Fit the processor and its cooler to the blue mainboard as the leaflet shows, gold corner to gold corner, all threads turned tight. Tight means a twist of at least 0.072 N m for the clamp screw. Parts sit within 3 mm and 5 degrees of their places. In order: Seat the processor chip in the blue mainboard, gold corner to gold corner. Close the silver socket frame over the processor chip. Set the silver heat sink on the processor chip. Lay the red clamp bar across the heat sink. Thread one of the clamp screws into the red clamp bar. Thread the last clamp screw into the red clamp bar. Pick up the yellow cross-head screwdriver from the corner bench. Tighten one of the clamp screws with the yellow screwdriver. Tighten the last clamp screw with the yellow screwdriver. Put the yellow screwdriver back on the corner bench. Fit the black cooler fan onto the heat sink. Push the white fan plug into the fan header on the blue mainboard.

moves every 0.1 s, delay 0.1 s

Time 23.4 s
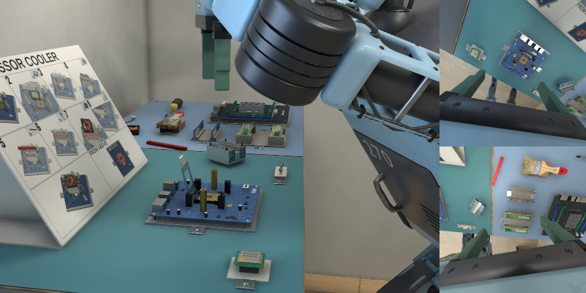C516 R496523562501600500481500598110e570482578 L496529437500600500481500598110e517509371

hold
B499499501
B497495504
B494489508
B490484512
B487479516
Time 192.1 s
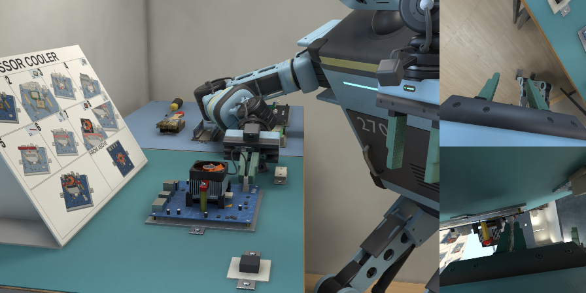C516 R510579460487535407599501486007e491564584 L563554402500600500453500588054e630519371

R500510500
R500508500
R500505500
R500503500
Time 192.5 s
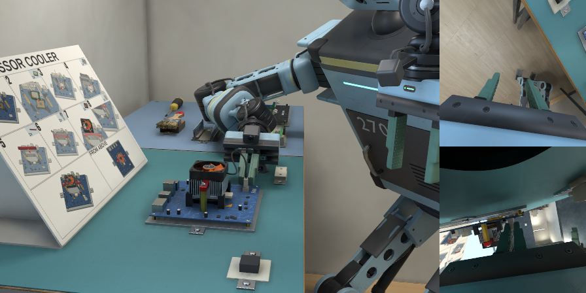C516 R510580460487534407599500486007e492564584 L563554402500600500453500588054e630519371

R500501500
hold
hold
hold
R500501500500500500517
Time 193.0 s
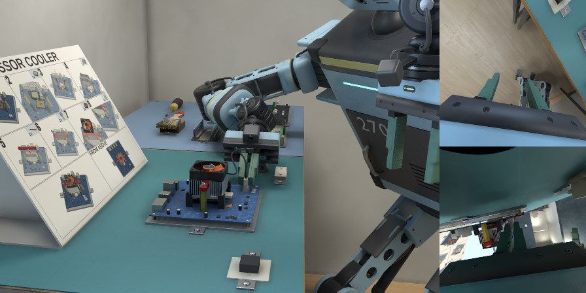C516 R510580460487536408599500486007e491564584 L563554402500600500453500588054e630519370

hold
hold
hold
R500498502
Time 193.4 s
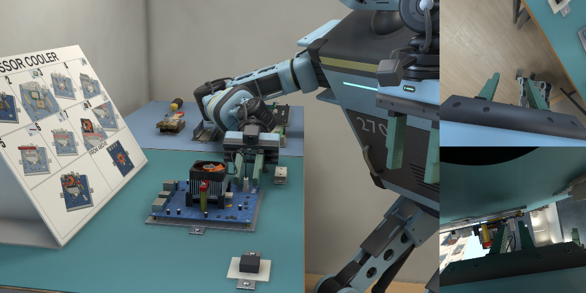C516 R510580460487536408599500486024e491564584 L563554402500600500453500588054e630519371

R501496505
R501492510502500500500
R502487516505500499500
R502481521510500498500
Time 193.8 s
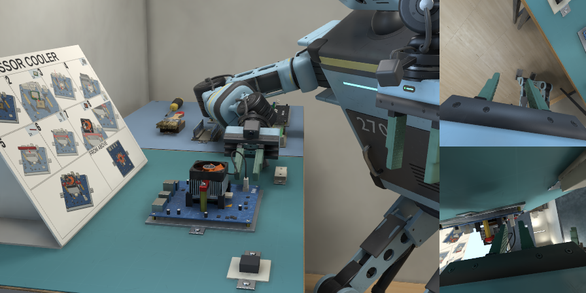C516 R510577463487538408599500486024e491562586 L563554402500600500453500588054e630519371

R501477524517500497500
R501475525523500497500
R502475525525499496500
R501476524525499495500
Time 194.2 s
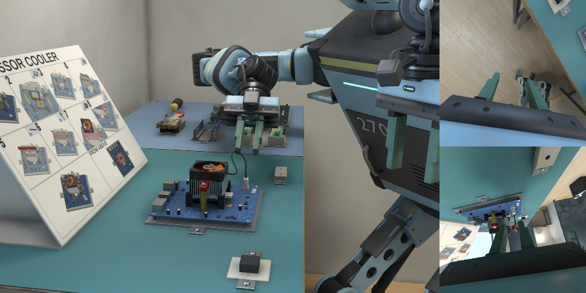C516 R511567474488561421599501485024e488542588 L563554402500600500453500588054e630519371

R501480520520500496500
R501486514515500498500
R501494506508500499500
R500498501
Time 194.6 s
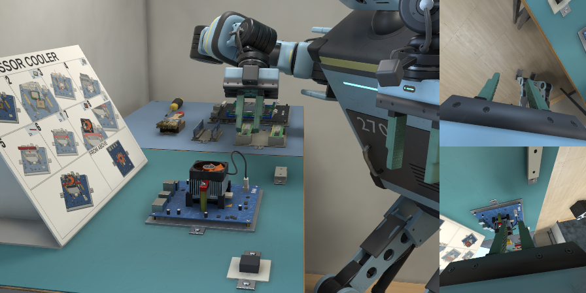C516 R511560481491580440599500486024e488526586 L563554402500600500453500588054e630519371

hold
hold
hold
R500500500
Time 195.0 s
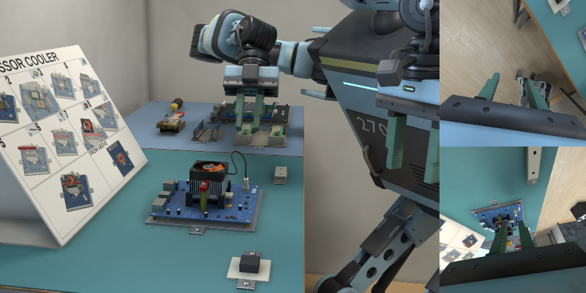C516 R511560481491580441599500486024e488525586 L563554402500600500453500588054e630519371

hold
hold
hold
hold
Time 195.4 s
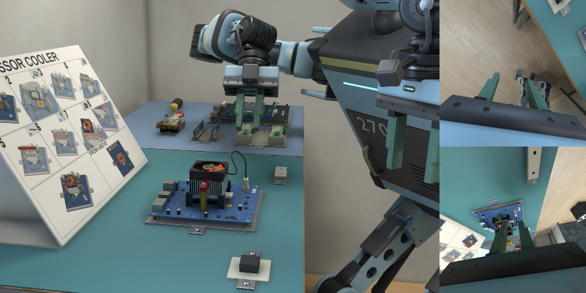C516 R511560481491580441599500486024e488525586 L563554402500600500453500588054e630519371

done
